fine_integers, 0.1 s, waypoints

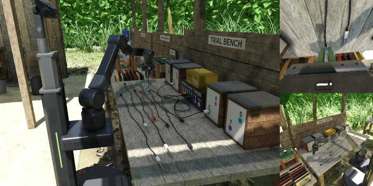R 516 566 65, 1 43 -91, -100 3 0, 12. Base. Camera 152 -1291 512, 15 94 -30, 99 -17 -3
51573,56640,6528,-19479,20035,4348,1169,0,0,0

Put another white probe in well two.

52446,47485,10434,-14348,23535,3216,0,-41,-4,0
